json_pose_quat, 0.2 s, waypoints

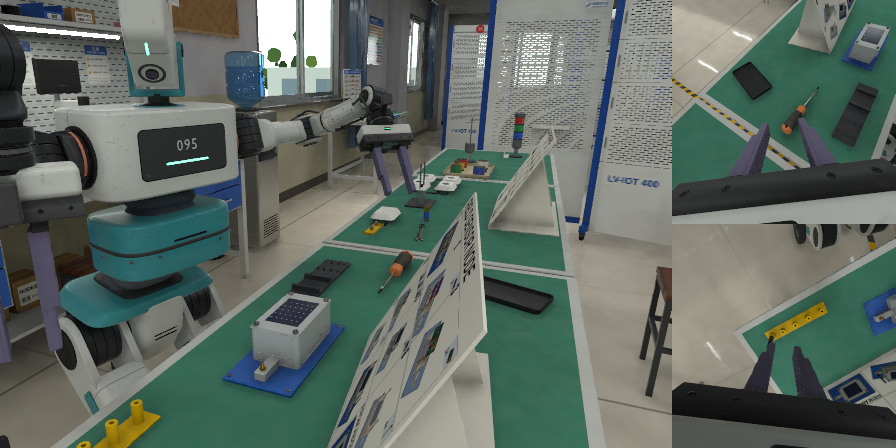R 474 -445 181, 5 -1 -100, 39 92 1, 30. L 412 392 172, 53 -37 -77, -57 -82 0, 50. Base. Camera 959 -608 427, -57 77 -29, 81 59 1
{"right": {"position": [0.474, -0.445, 0.181], "rotation": [0.027, 0.197, 0.980, -0.002], "gripper": 0.030}, "left": {"position": [0.412, 0.392, 0.172], "rotation": [0.101, 0.896, -0.283, 0.326], "gripper": 0.050}, "base": [0.000, 0.000, 0.000]}

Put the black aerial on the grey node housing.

{"right": {"position": [0.485, -0.478, 0.151], "rotation": [0.009, 0.255, 0.967, -0.002]}}
